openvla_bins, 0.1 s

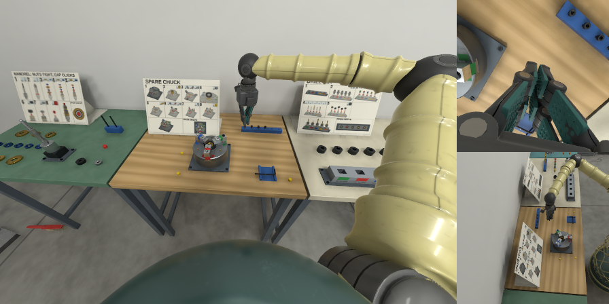R 80 -158 733, 1 70 71, 97 -18 17, 3. Base. Head -15 45. Camera 1426, 0 -71 -71

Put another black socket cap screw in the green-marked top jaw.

113 132 119 130 124 123 0 128 128 128 128 128
